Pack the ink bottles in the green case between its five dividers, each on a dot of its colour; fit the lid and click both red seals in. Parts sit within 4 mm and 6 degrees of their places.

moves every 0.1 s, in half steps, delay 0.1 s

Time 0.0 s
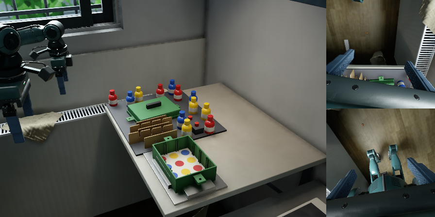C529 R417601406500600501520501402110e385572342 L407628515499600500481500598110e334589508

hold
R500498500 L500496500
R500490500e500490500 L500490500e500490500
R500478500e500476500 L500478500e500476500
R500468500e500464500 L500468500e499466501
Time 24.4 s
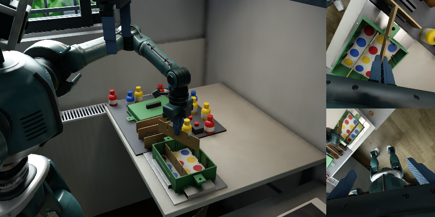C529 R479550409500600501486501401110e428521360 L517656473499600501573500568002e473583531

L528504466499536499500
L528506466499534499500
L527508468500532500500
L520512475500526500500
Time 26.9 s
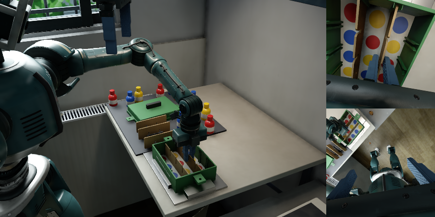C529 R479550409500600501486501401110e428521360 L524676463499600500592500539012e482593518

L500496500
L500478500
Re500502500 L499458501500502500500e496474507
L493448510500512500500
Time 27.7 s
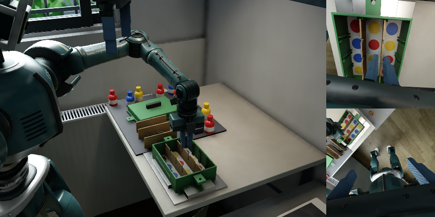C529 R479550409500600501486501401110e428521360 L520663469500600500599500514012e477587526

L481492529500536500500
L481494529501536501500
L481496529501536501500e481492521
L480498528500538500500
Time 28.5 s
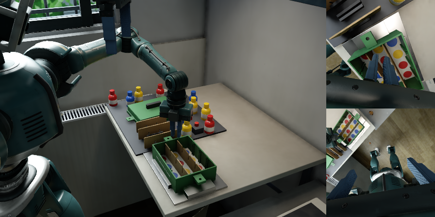C529 R479550409500600501487501401110e428522360 L513661481500600500593500462012e467587537

L481500529500536500500
L481502526500536500500
L481502526501536501500
L480502528501536501500e474496520
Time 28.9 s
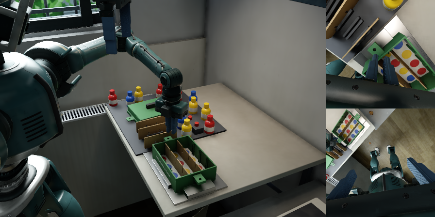C529 R479550409500600501486501401110e428522360 L508661488500600501577501436012e461588542

Re501494496 L481504529500536500500
L481504529500538500500
L481506529500536500500
L481510529500536500500
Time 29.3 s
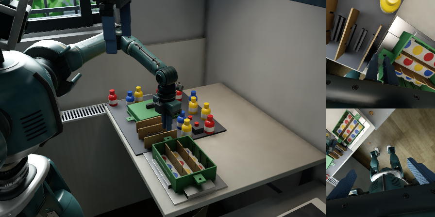C529 R479550409500600501486501401110e428521359 L504662494500600500559500419012e455587547

L481512526500534500500
L485518522501526501500
L491518513501518501500
L496512507
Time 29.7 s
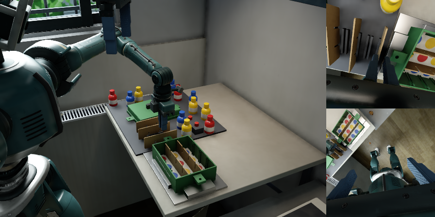C529 R479550409500600501486501401110e428521359 L501665498499600501541501409012e451589549

L499504501
hold
hold
L501514499
L501528499
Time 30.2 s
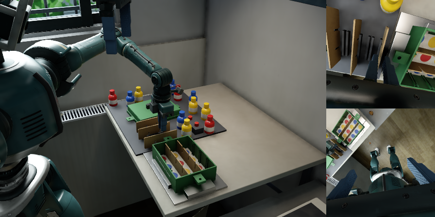C529 R479550409500600501486501401110e428521359 L501666498499600501540501408012e451589549

L500534500
L500532500
L500530500
L500526500
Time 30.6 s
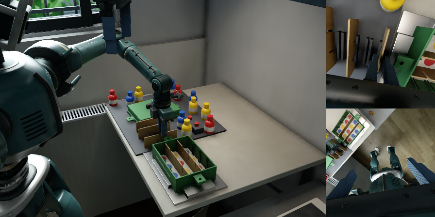C529 R479550409500600501486501401110e428521359 L501673498499600501540501408012e453591548

L500516500
hold
hold
L499500501500500500488
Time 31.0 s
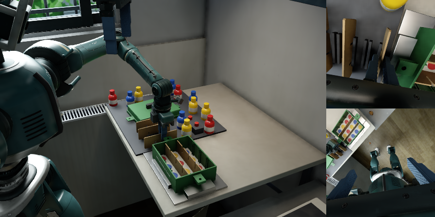C529 R479550409500600501486501401110e428521359 L501676498499600501540501408012e454592548

hold
L500500500
hold
L500496500
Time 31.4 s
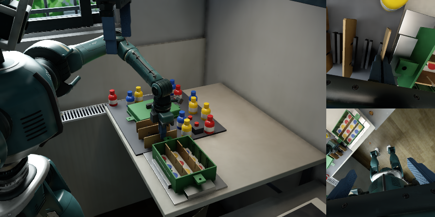C529 R479550409500600501486501401110e428521359 L501676498499600501540501408002e453592548

L500480500
L501462499
L504440490
L510424480
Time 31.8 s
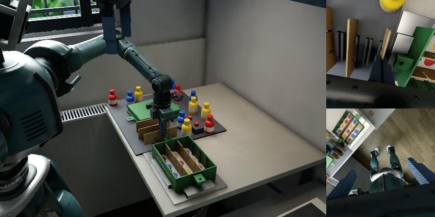C529 R479550409500600501486501401110e428521359 L502668498500600501540501408002e452590549

L521428459
L529442442
L538460429e562474453
L543474420e568474443
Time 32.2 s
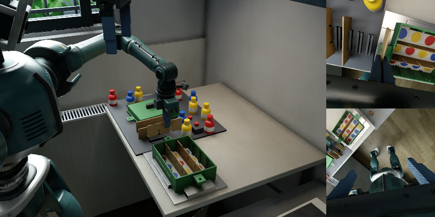C529 R479550409500600501486501401110e428522360 L508655486499600501540501408002e461585542

L543486415499502499500
L543496415
L543502415
L543504417
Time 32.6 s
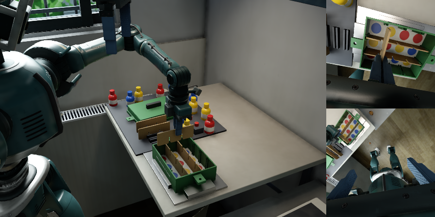C529 R479550409500600501486501401110e428521360 L518654465500600501539501408002e475583527

L540510420e548502427
L538516426e542506427
L526522448e529506445
L514524470e517512467
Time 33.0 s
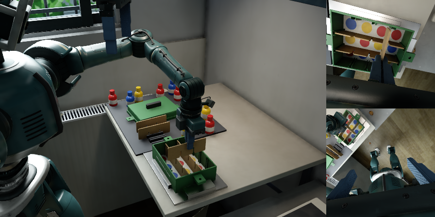C529 R479550409500600501486501401110e428521359 L525657452499600501539501408002e484584512

L507516490
L503506497
hold
hold
L499506501
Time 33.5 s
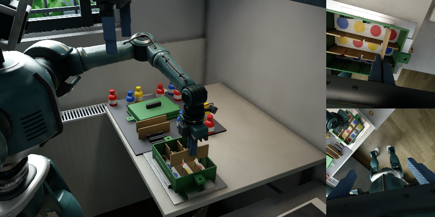C529 R479550409500600501486501401110e428521359 L526659450500600500539500408002e485585511

L499514501
L500522500
L500526500
L499532499
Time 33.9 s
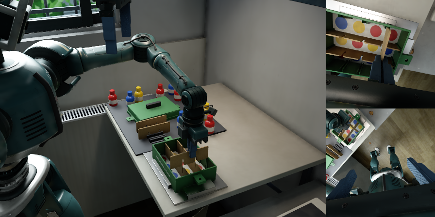C529 R479550409500600501486501401110e428521359 L526663450500600500539500408002e486588510

L499540499
L500544500
L499544501
L500536500
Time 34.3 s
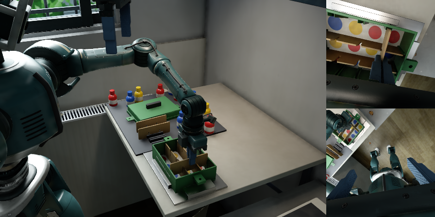C529 R479550409500600501486501401110e428521359 L525672450500600500539500408002e486592509

L500526500e503506494
L499512499
hold
L500502500
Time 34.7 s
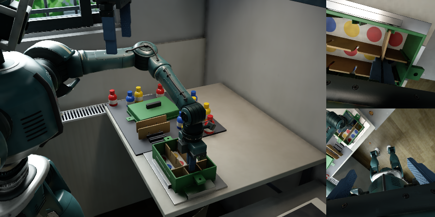C529 R479550409500600501486501401110e428522360 L525675450500600500539500408002e486593508

hold
L500502500501500501511
hold
hold
